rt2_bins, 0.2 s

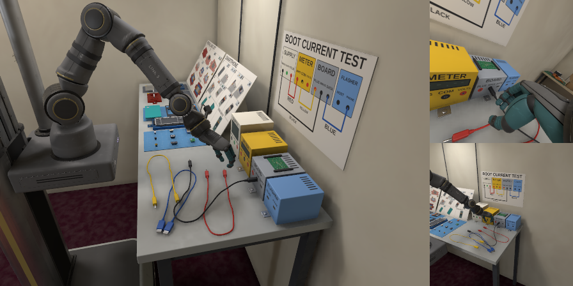R 516 -186 88, 29 9 -95, 51 -86 7, 22, tips 13 22 104, 18 56 105, 4 57 105. Base. Camera 307 -847 541, 22 84 -49, 97 -24 2

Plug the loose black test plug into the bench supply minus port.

0 125 130 136 123 127 139 185 128 128 128 128 128 128 128 128 128 128 128 128
